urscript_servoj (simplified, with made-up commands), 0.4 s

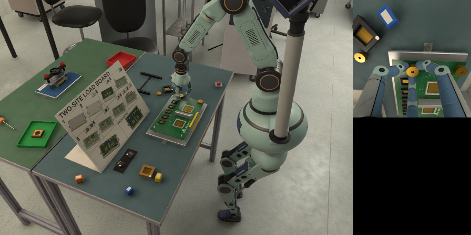R joints 4 19 123 1 30 -147, 382 -27 48, 0 0 -100, -78 62 0, 19, tips 0 -17 145, 17 8 146, -15 9 146. Torso joints 275. Base. Camera 160 1122 987, 15 -71 -68, -98 -21 1
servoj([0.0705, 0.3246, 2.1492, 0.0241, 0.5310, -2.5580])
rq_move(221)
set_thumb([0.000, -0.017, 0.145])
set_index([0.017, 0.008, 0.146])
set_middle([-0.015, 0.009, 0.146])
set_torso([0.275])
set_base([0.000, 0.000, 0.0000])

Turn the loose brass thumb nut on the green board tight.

servoj([0.0692, 0.3224, 2.1498, 0.0235, 0.5304, -1.6250])
rq_move(247)
set_thumb([0.000, 0.003, 0.134])
set_index([-0.011, -0.004, 0.128])
set_middle([0.011, -0.007, 0.127])
